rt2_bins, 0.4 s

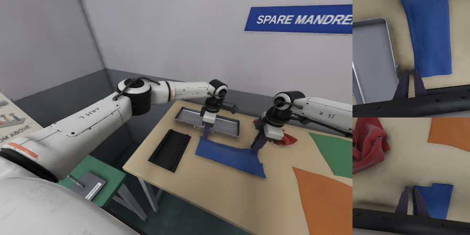R 601 -158 868, 0 0 -100, -100 -3 0, 14. L 588 71 867, 0 0 -100, -100 -3 0, 14. Base. Head 25 40. Camera 147 36 1332, 70 32 -64, 42 -91 0

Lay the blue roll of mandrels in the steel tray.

0 119 114 165 128 128 128 227 123 119 161 128 128 128 227 128 128 128 128 128
